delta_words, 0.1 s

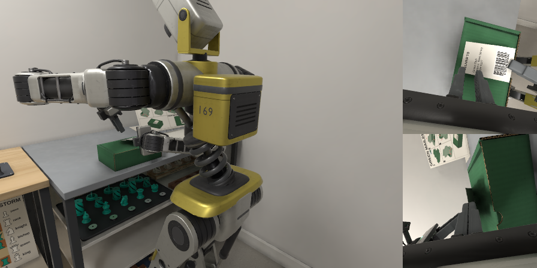R -257 309 939, -47 20 86, 15 98 -15, 0. L -351 279 977, 30 90 31, 72 0 -69, 19. Base. Camera 1217, 1 29 96, 100 -3 0

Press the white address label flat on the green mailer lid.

R right 2 down 11 near 2 L right 24 down 19 away 16 tipnear 2 tipleft 3 B500500500
